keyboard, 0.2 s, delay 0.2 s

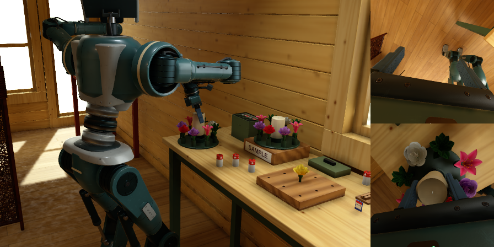R 75 478 1621, 30 95 3, 10 0 -99, 56. L -350 299 1867, 0 100 0, 75 0 -67, 110. Base. Camera 595, 0 30 95, 100 -1 0

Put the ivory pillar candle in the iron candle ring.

R> f2 x5
